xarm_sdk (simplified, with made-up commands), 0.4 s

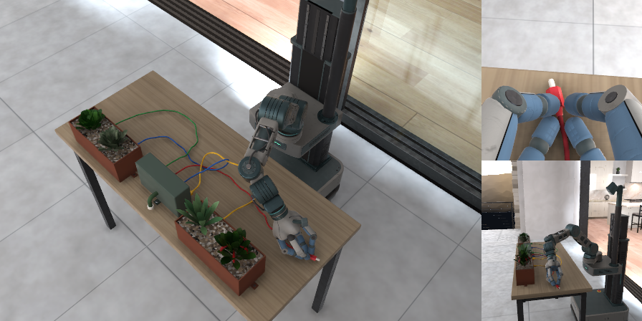R 526 536 24, -7 68 -73, 75 -44 -49, 15, tips 0 -16 157, 17 0 157, 0 18 157, -17 0 158. Camera 1175 915 1415, -43 -45 -78, -72 70 -1
arm.set_servo_cartesian([525.6, 535.9, 24.5, -146.1, -28.9, 41.5])
arm.set_gripper_position(79)
arm.move_thumb(0.0, -16.0, 157.5)
arm.move_index(17.1, 0.0, 157.4)
arm.move_middle(0.0, 17.9, 156.9)
arm.move_ring(-16.7, 0.0, 157.5)

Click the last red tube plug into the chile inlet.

arm.set_servo_cartesian([525.9, 536.3, 24.1, -146.2, -28.9, 41.5])
arm.set_gripper_position(0)
arm.move_thumb(0.0, -8.0, 157.6)
arm.move_index(9.2, 0.0, 157.5)
arm.move_middle(0.0, 11.5, 157.4)
arm.move_ring(-9.7, 0.0, 157.7)
